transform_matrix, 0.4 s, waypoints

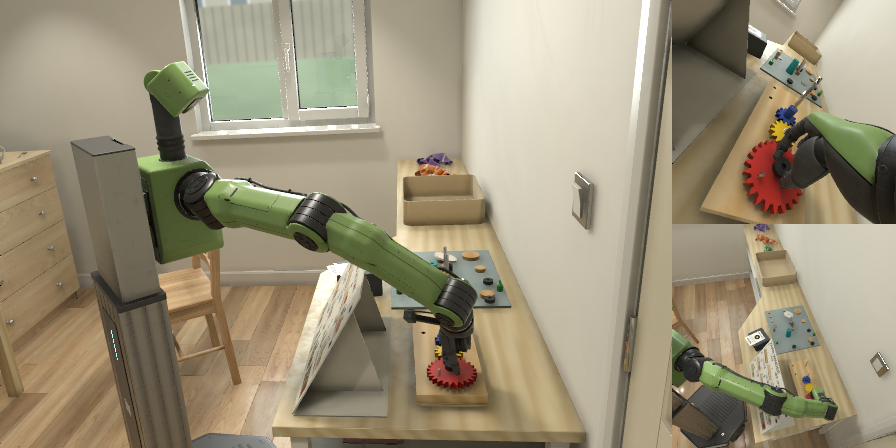R 356 -631 65, 0 0 -100, 77 64 0, 5, tips 2 33 125, 27 60 125, 6 45 70, -10 42 61. Base. Camera -389 -1362 737, 52 79 -32, 82 -57 -6
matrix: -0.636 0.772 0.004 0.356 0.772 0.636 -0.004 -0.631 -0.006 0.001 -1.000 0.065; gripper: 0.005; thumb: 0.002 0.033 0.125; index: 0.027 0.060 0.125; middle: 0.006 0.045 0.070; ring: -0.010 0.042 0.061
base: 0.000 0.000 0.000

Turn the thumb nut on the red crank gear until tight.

matrix: -0.636 0.772 0.004 0.356 0.772 0.636 -0.003 -0.631 -0.005 0.001 -1.000 0.065; gripper: 0.000; thumb: 0.018 0.046 0.120; index: 0.018 0.051 0.120; middle: 0.006 0.045 0.069
